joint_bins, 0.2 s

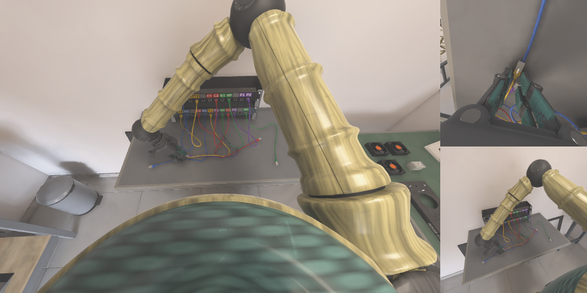R joints 114 -10 53 104 -72 -69 -2, 541 167 33, 7 -38 -92, 98 19 0, 20. Torso joints 735. Base. Head -3 54. Camera 124 -3 674, 59 -3 -81, -5 -100 0

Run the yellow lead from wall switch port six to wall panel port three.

128 128 128 128 128 128 128 44 128 128 128 128 128 128
